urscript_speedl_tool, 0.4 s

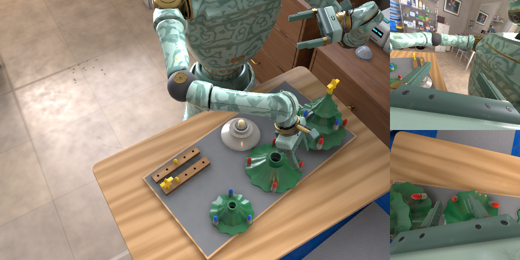R 270 1022 597, 36 90 -23, -53 0 -85, 62. L 272 807 914, -99 16 -7, -7 -3 100, 110. Base. Camera 1115, -4 82 57, 100 5 0

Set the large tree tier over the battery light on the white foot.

speedl(in_tool([-0.078, 0.050, -0.088, -0.26, -0.02, 0.55]), a=5) # right
rq_move(111) # right
speedl(in_tool([0.000, 0.000, 0.000, 0.00, 0.00, 0.00]), a=5) # left
rq_move(0) # left
set_base([0.000, 0.000, 0.000])
